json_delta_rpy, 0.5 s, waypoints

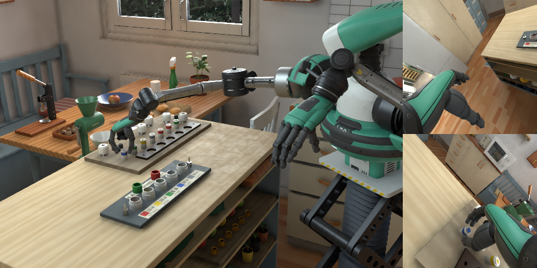R 584 -585 56, -1 -1 -100, 71 -71 0, 30, tips 15 24 124, 24 69 125, 6 69 125, -10 40 66, -21 39 60. L 443 170 298, 0 0 -100, -100 0 0, 96, tips 15 12 123, 21 -106 124, 4 -106 125, -13 -107 122, -28 -104 102. Base. Camera 1106 913 747, -45 -81 -38, -87 50 -2

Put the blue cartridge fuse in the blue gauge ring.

{"right": {"position": {"x": -0.7, "y": 0.7, "z": -4.3}, "grip": 0.15, "thumb": {"thumb_x": 0.1, "thumb_y": 7.1, "thumb_z": 0.1}, "index": {"index_x": 0.0, "index_y": -9.8, "index_z": 0.1}, "middle": {"middle_x": 0.0, "middle_y": -9.8, "middle_z": 0.0}, "ring": {"ring_x": -0.1, "ring_y": -0.1, "ring_z": 0.3}, "little": {"little_x": 0.6, "little_y": 0.1, "little_z": -0.4}}, "left": {"position": {"x": -0.2, "y": 0.2, "z": 0.1}}, "base": {"forward": 0.1, "left": 0.0, "turn_left": 0.0}}
